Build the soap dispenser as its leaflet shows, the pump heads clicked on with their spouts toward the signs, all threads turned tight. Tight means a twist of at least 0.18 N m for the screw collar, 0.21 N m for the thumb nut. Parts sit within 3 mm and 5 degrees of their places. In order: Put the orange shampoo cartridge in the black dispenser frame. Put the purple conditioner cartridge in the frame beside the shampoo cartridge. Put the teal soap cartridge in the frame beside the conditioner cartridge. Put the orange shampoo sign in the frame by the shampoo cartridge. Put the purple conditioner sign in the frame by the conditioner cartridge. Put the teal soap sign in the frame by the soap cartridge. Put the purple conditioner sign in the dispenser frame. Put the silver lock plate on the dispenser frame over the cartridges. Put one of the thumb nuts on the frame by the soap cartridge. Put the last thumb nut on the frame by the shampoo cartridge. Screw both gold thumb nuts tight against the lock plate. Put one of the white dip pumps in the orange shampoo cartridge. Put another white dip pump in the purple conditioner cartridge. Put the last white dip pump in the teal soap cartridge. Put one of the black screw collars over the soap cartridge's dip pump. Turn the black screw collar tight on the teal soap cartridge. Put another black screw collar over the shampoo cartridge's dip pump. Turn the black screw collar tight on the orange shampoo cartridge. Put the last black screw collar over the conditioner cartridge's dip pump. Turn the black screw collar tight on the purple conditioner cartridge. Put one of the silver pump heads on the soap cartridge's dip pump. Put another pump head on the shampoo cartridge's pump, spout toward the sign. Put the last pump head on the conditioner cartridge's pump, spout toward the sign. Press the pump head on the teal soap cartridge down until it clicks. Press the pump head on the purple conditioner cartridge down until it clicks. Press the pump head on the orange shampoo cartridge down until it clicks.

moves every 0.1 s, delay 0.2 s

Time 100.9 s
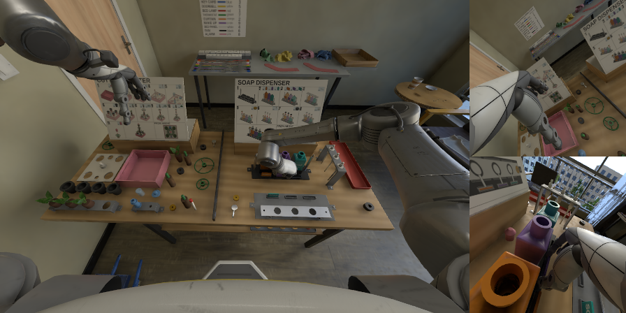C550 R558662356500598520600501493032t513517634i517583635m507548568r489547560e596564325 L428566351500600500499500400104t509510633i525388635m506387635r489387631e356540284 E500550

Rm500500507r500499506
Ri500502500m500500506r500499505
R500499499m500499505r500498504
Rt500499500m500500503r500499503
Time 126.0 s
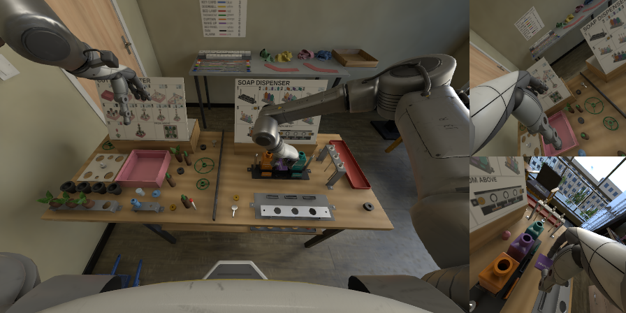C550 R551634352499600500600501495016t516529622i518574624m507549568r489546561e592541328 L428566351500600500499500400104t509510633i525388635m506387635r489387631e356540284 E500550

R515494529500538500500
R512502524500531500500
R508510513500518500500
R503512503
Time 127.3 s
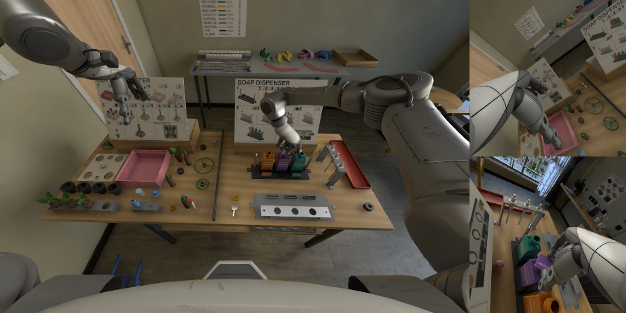C550 R558634367500600500574500433016t516529622i518574624m507549568r489546561e590549328 L428566351500600500499500400104t509510633i525388635m506387635r489387631e356540283 E500550

hold
hold
R501500499
hold
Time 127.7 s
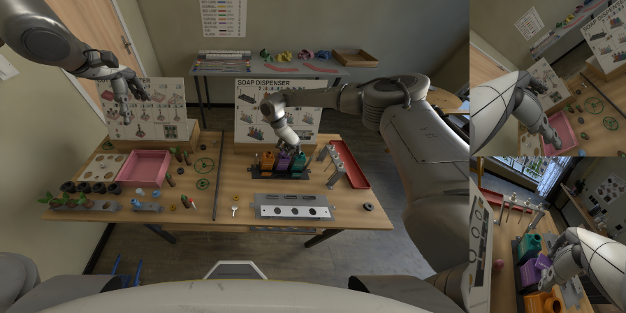C550 R558635367500600500574500433017t516528622i518573623m507549568r489546561e590550329 L428566351500600500499500400104t509510633i525388635m506387635r489387631e356540284 E500550

R501500499
hold
R501499499
hold
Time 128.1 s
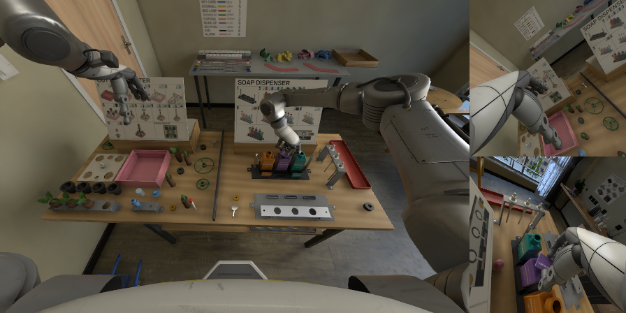C550 R558635367500600500574500433017t516528622i518573623m507549568r489546561e590549329 L428566351500600500499500400104t509510633i525388635m506387635r489387631e356540284 E500550

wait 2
Rt501507498m500500499r500500499
Rt500503499i500497499
Rt500499500i500501500m500500501r500500501
Rm500500501r500500501
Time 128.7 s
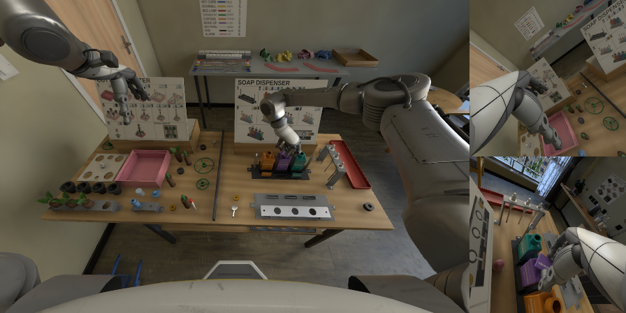C550 R558635367500600500574500433017t516528622i518573623m507549568r489546561e590549328 L428566351500600500499500400104t509510633i525388635m506387635r489387631e356540283 E500550

Rt500499500
Rt500498500i500502500
Rt500497500i500502500m500500501r500499501
Rt499494500i499506500m500499505r500498505
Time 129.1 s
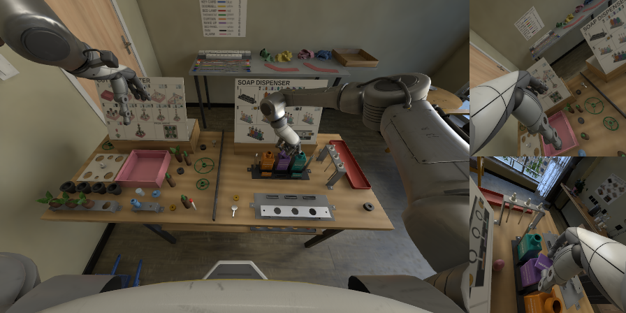C550 R558635367500600500574500433018t516527622i518575623m507549569r489546561e590549328 L428566351500600500499500400104t509510633i525388635m506387635r489387631e356540283 E500550

Rt499492501i499508501m500498508r500499506
Rt499491502i499508502m500498508r500499506
Rt499494502i499505502m500500506r500499505
Rm500500504r500499504
hold
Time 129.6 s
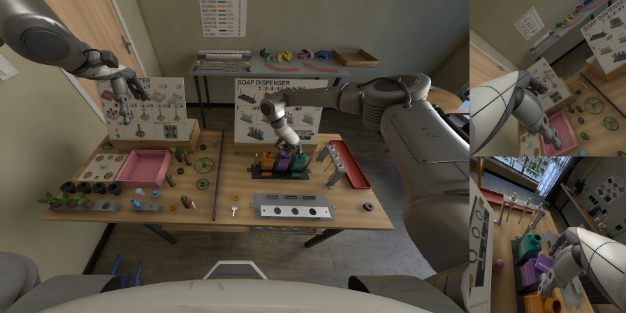C550 R558635367500600500574500433029t515520623i517583624m507547576r489545567e590549328 L428566351500600500499500400104t509510633i525388635m506387635r489387631e356540283 E500550

hold
hold
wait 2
R500497498
R500493498
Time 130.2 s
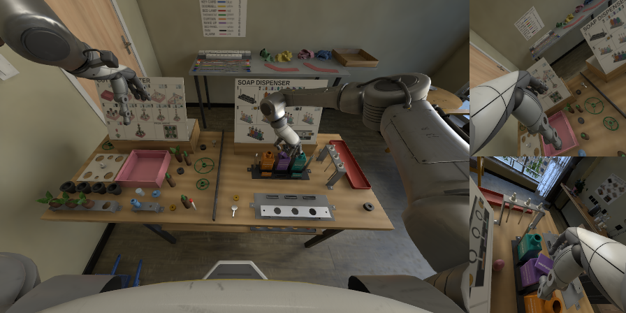C550 R558635367500600500574500433033t514516624i516585626m507547580r489544571e590549328 L428566351500600500499500400104t509510633i525388635m506387635r489387631e356540283 E500550

R501488499
R501485499
R501483499
R501483499
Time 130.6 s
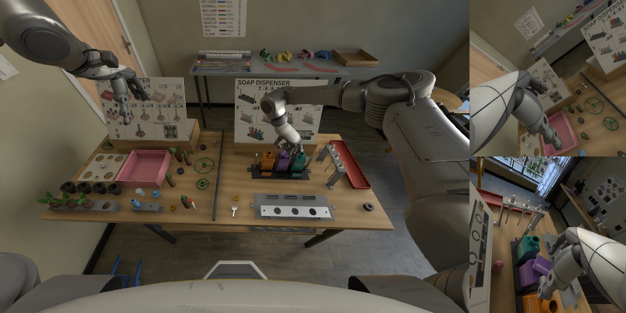C550 R558632367500600500574500433033t514516624i516585626m507547580r489544571e591548328 L428566351500600500499500400104t509510633i525388635m506387635r489387631e356540283 E500550

R501488499e498490500
R501494499
hold
hold
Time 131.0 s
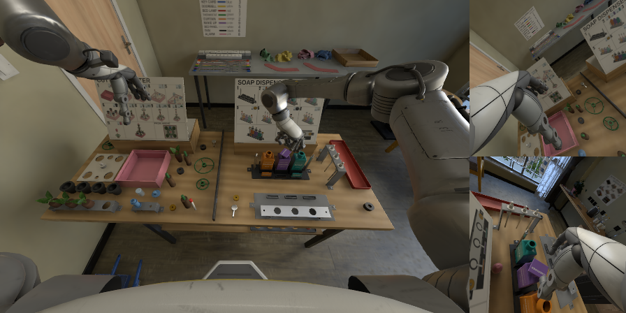C550 R558626367500600500574500433033t514516624i516585626m507547580r489544571e591543328 L428565351500600500499500400104t509510633i525388635m506387635r489387631e355540283 E500550

hold
Rt500499501i500502502
Rt498494506i499509507
Rt497485509i500518509
Rt496479508i501522506
Rt496482504i501514503
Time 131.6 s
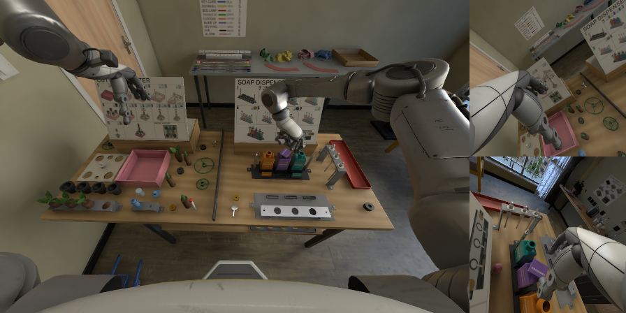C550 R558626367500600500574500433040t513513628i515591631m507547580r489544571e591542328 L428565351500600500499500400104t509510633i525388635m506387635r489387631e356540283 E500550

Rt498489500i501509500
Rt499494499
hold
Rt500501500i500499500
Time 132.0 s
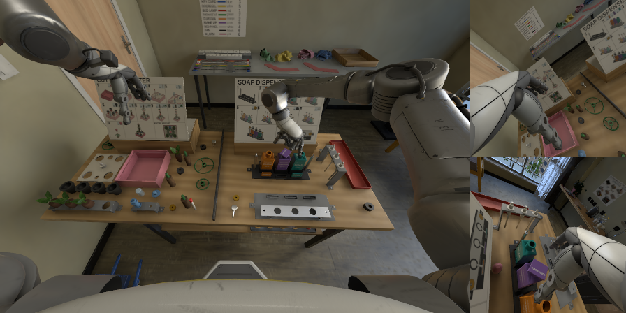C550 R558626367500600500574500433071t509492634i516611635m507547580r489544571e591542328 L428565351500600500499500400104t509510633i525388635m506387635r489387631e356540283 E500550

R500498499499495498500t501505501i500496501
R499497499497488496500t501508500i499494500e482491506
R497495501492479493500t502510500i500493499e469482508
R496493502488469491500t502510500i500495499e461480509
R496491503484463490500t502510500i500497498e461486508
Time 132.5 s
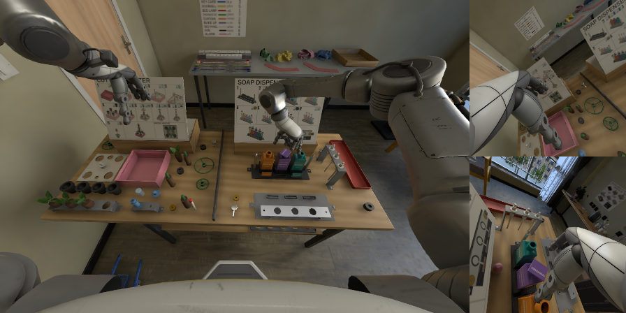C550 R557626367503600498580497439064t510495634i517603637m507547580r489544571e588541329 L428565351500600500499500400104t509510633i525388635m506387635r489387631e355540283 E500550

R496491503481460490500t501505500i500496499e465490506
R497492503479461492500t501505500e473491503
R497493502476462494500t501504500i500495500e478492502
R497493502474463496500t500502500i500498500e483492501
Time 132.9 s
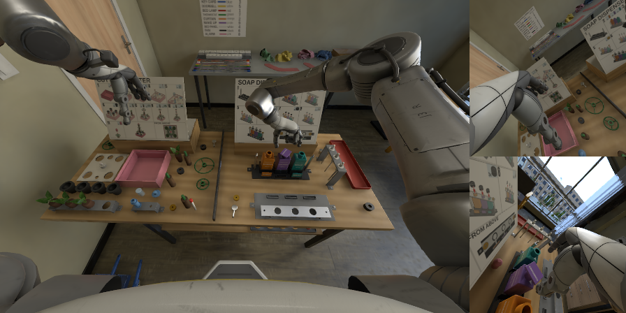C550 R557623368522596481597476490049t511507634i516597635m507547580r489544571e574533332 L428566351500600500499500400104t509510633i525388635m506387635r489387631e356540283 E500550

R496494503472464498500t500506500i500494500m500500498r500500499e488492500
R496497502471467500500t500501500i500498500m500501500r500500501e492495500
R497500502471471501500t500502500i500497500m500501500r500499500
R499508501479479501500t500498500i500501500m500500501r500500501
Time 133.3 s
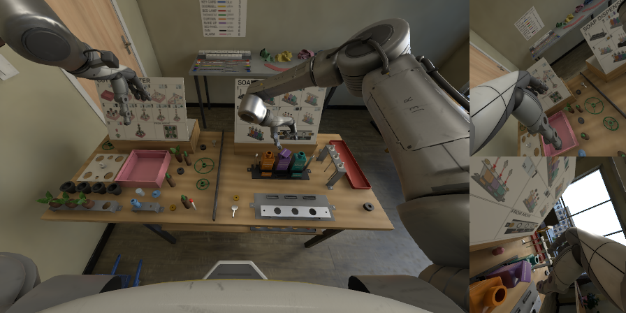C550 R556620369543583464583479551043t512510634i516593635m507547580r489544571e567529332 L428566351500600500499500400104t509510633i525388635m506387635r489387631e356540284 E500550

R501517499490491501500
R501515498498498501500
R501507499
hold
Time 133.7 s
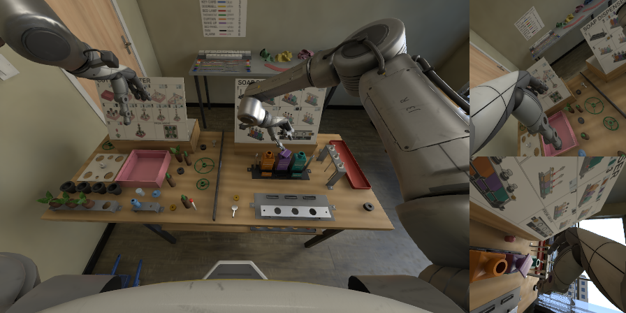C550 R555623369554570454564500577042t512511634i516591635m507547580r489544571e566530333 L428566351500600500499500400104t509510633i525388635m506387635r489387631e356540284 E500550

hold
hold
hold
R501506499
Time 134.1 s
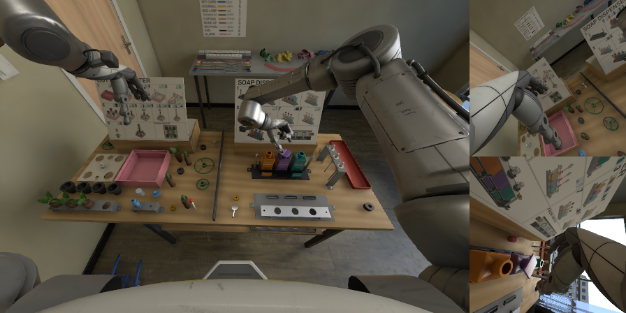C550 R555625369554571455564500577042t512511634i516591635m507547580r489544572e566531333 L428566351500600500499500400104t509510633i525388635m506387635r489387631e356540283 E500550

R501513499
R501517499
R501516499
R501516499
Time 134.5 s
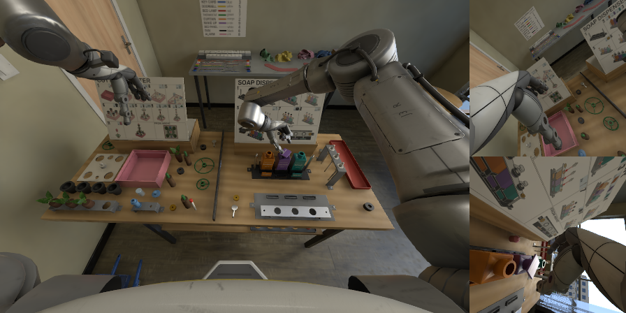C550 R555627370554571455564500577042t512511634i516591635m507547580r489544572e565534333 L428566351500600500499500400104t509510633i525388635m506387635r489387631e356540284 E500550

R501513499
R501508499
hold
hold
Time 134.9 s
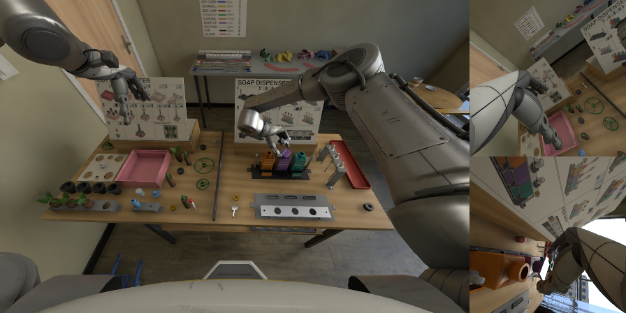C550 R555634370554571455564500577042t512511634i516591635m507547580r489544572e564539334 L428566351500600500499500400104t509510633i525388635m506387635r489387631e356540283 E500550

hold
hold
R501499498500500499500i500498500
Rt501503500i500495500
R501499499
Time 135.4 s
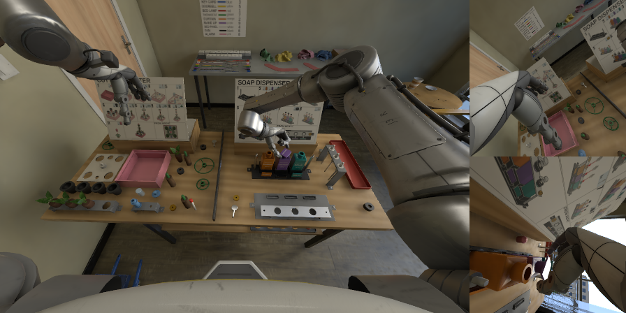C550 R555635370554571455564500577042t512511634i516591635m507547580r489544572e564539334 L428566351500600500499500400104t509510633i525388635m506387635r489387631e356540283 E500550

Ri500495500
Rt501503500i500495500
Ri500495500
Ri500495500
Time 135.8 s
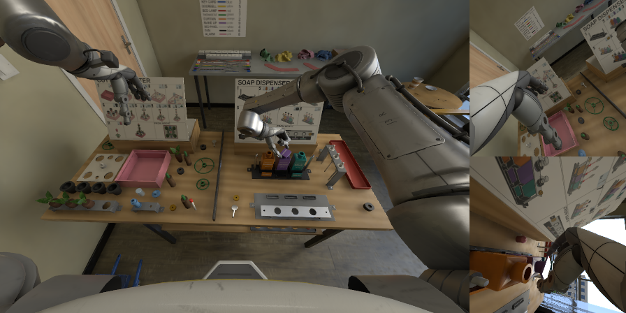C550 R555635370555570455564500577037t512513634i516585635m507547580r489544572e563540334 L428566351500600500499500400104t509510633i525388635m506387635r489387631e356540283 E500550

Rt501502500i500495500
Rt501503500i500495500
Ri500495500
Rt500499500i500499500
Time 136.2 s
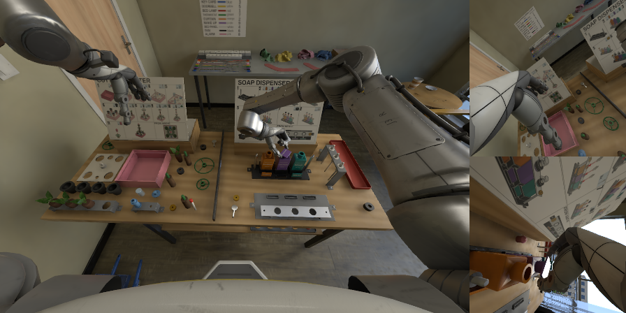C550 R555635370555570455564500577031t513516634i517579635m507547580r489544572e563540334 L428566351500600500499500400104t509510633i525388635m506387635r489387631e356540283 E500550

Rt500506500i500493499m500500499r500500499
Rt501515498i501486497m500500497r500500497
Rt501521497i502481495m500500496
Rt501520496r500500497
Rt502522496i503479495m500500497r500500497
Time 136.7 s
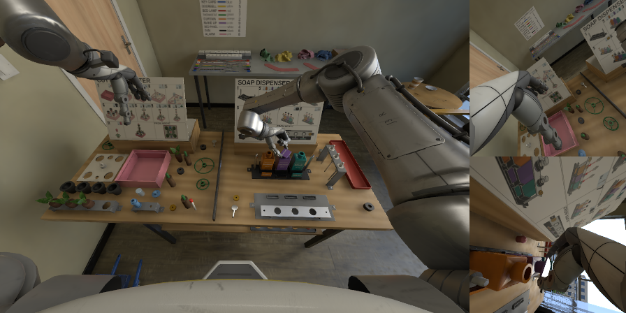C550 R555635370555570455564500577028t513517634i516577635m507547578r489544570e563540334 L428566351500600500499500400104t509510633i525388635m506387635r489387631e356540283 E500550

Rt501522496m500500497r500500497
Rt501521496m500500497r500500497
Rt501521496m500500497r500501497
Rt501522496m500500497r500501497
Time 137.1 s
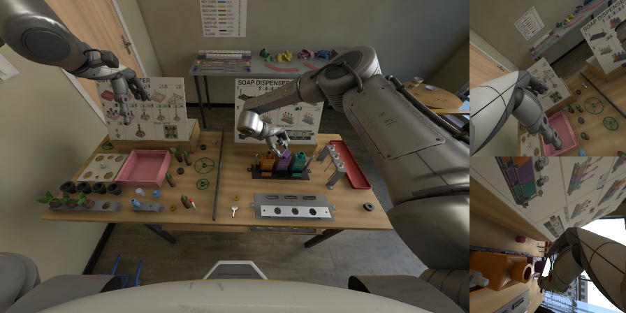C550 R555635370555570455564500577028t513518634i517576636m507547574r489544566e563540334 L428566351500600500499500400104t509510633i525388635m506387635r489387631e356540283 E500550

Rt501522496m500500497r500501497
Rt501522496m500500497r500501497
Rt501522496m500501498
Rt501522496m500501498r500501498
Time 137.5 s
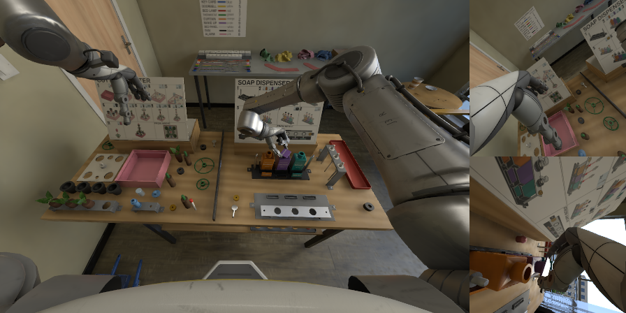C550 R555635370555570455564500577028t513518634i517576636m507547570r489545562e563540334 L428566351500600500499500400104t509510633i525388635m506387635r489387631e356540283 E500550

Rt501522496m500501499r500501499
Rt501522496m500501499
Rt501522496
Rt501522496
Rt502522496
R501499499t502522496
R501494499t502522496
R501487498501500501500t502522496
R502482496507502502500t502522496
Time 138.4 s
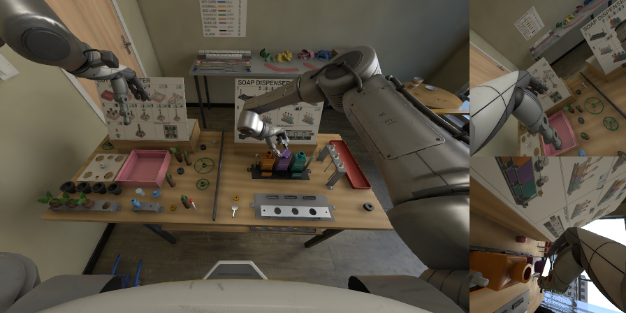C550 R555635370555570455564500577029t513518634i517576636m507549568r489546560e563540334 L428566351500600500499500400104t509510633i525388635m506387635r489387631e356540283 E500550

R503480492516505502500t502522496
R503486487528509505500t502522496
R504493483538513508500t502522496
R505499481542515511500t502522496
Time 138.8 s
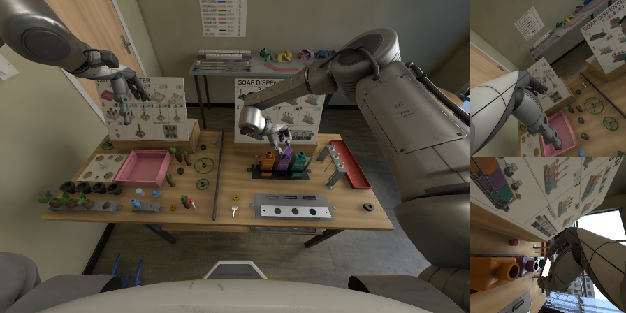C550 R556628368551579465568489573029t513518634i517576636m507549568r489546560e566533333 L428566351500600500499500400104t509510633i525388635m506387635r489387631e356540283 E500550

R505501480542517513500t502522496
R505504480541518516500t502522496
R505506481540518519500t502522496
R506511481538517522500t502522496
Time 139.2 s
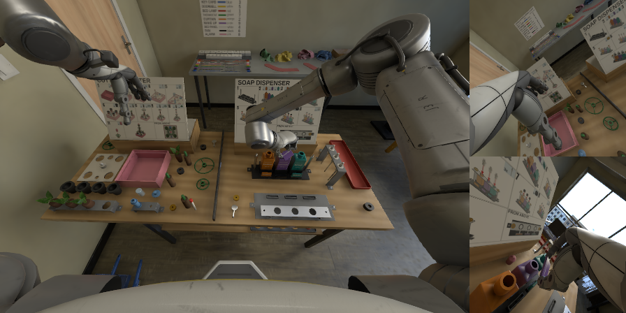C550 R556628362532594511585466540029t513518634i517576636m507549568r489546560e573528331 L428566351500600500499500400104t509510633i525388635m506387635r489387631e356540284 E500550

R506517481536516524500t502522496
R505531483531514523500t502522496
R504543487525511520500t502522496
R503547492515506512500t502522496
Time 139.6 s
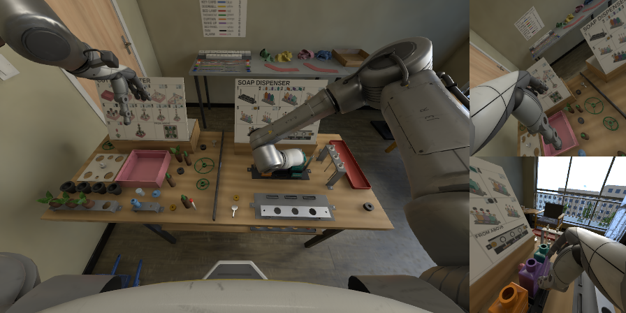C550 R557634356510582556599485503029t513518634i517576636m507549568r489546560e581535331 L428566351500600500499500400104t509510633i525388635m506387635r489387631e356540284 E500550

R501545496t502522496
R500534498t502522496
R500521499t502522496
R501509499t502522496
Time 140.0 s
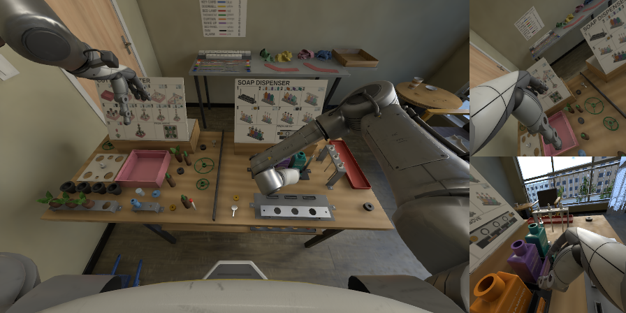C550 R557654354504572570600500494029t513518634i517576636m507549568r489546560e582555331 L428566351500600500499500400104t509510633i525388635m506387635r489387631e356540283 E500550

Rt502522496
Rt502522496
R501499499t502522496
Rt502522496
Rt502522496
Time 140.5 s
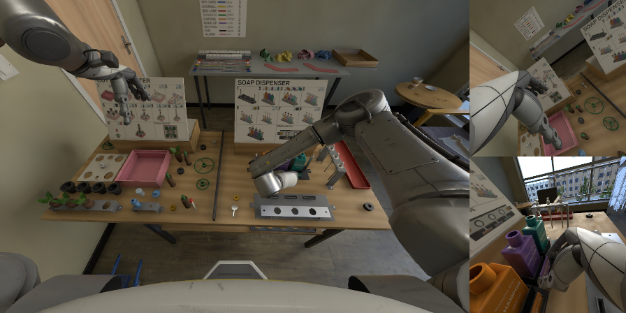C550 R557657354504572569600500494029t513518634i517576636m507549568r489546560e581560331 L428566351500600500499500400104t509510633i525388635m506387635r489387631e356540284 E500550

Rt502522496
R503500499502499500500t502522496
R505501499503499500500t502522496
Rt502522496
Rt502522496
Rt502522496
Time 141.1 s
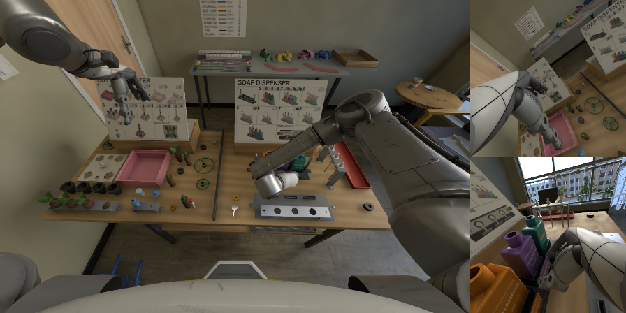C550 R558658355504570571600500495029t513518634i517576636m507549568r489546560e581561330 L428566351500600500499500400104t509510633i525388635m506387635r489387631e356540284 E500550

Rt502522496
Rt502522496
Rt502522496
Rt502522496
Rt502522496
R502500498t502522496
R502503498t502522496
R501505499500499501500t502522496
R501503499t502522496
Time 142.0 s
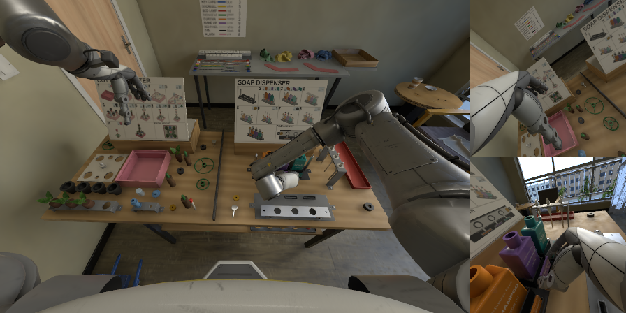C550 R559658354504570571600500495029t513518634i517576636m507549568r489546560e582561330 L428566351500600500499500400104t509510633i525388635m506387635r489387631e356540284 E500550

Rt503522496
Rt503522496
Rt503522496
Rt503522496
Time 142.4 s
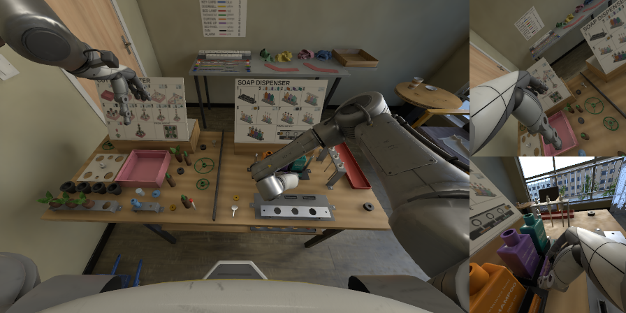C550 R559659354502570571600501496029t513518634i517576636m507549568r489546560e582562330 L428566351500600500499500400104t509510633i525388635m506387635r489387631e356540284 E500550

R501502499t503522496
R501504499t503522496
R501505499t503522496
R501504499t503522496
R501502499t503522496
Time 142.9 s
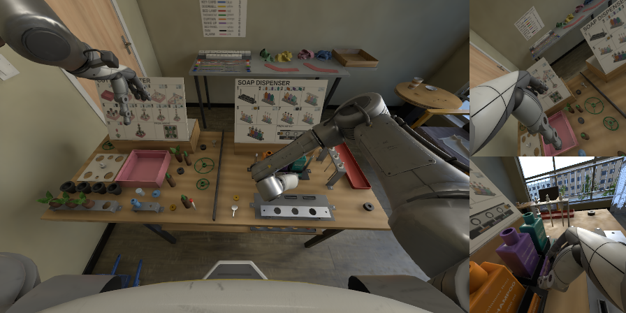C550 R559660354503570571600501496029t513518634i517576636m507549568r489546560e582562330 L428566351500600500499500400104t509510633i525388635m506387635r489387631e356540284 E500550

Rt503522496
Rt503522496
Rt503522496
Rt502516497i501485496
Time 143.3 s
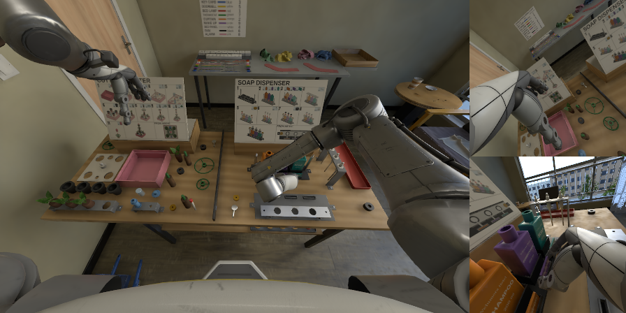C550 R559662354502570571600501496029t513518634i517576636m507549568r489546560e581563330 L428566351500600500499500400104t509510633i525388635m506387635r489387631e356540284 E500550

Rt500506499i500495499
Rt500499500i500501500
hold
Rt500499500
Ri500501500
Rt499497500i500503500
